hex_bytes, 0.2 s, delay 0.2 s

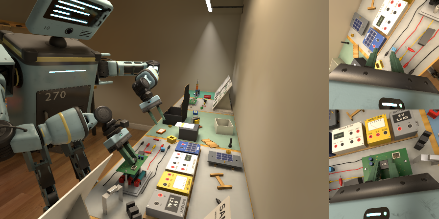R -105 403 648, 62 76 -19, -29 0 -96, 23. L -10 333 916, 52 79 -32, -85 51 -12, 35. Base. Camera 505, 1 29 96, 100 -5 0

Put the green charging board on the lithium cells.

800800800800800800FFF800800800800800800AF1800800800
